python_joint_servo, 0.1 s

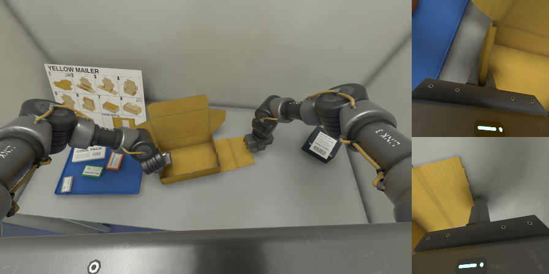R joints 65 15 -122 54 -45 1 -54, 540 -235 13, 1 0 -100, 19 -98 1, 0. L joints 63 18 -123 85 -39 -47 -17, 492 181 31, 42 9 -90, 19 -98 -1, 9. Torso joints 945. Base. Camera 115 -3 827, 53 -2 -85, -3 -100 0
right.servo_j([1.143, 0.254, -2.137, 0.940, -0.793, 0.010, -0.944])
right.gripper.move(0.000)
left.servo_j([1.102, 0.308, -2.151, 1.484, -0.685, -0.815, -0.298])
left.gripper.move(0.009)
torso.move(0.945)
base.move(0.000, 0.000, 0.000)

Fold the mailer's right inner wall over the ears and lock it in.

right.servo_j([1.138, 0.240, -2.138, 0.923, -0.796, 0.014, -0.943])
right.gripper.move(0.004)
left.servo_j([1.089, 0.297, -2.160, 1.455, -0.672, -0.808, -0.309])
left.gripper.move(0.006)
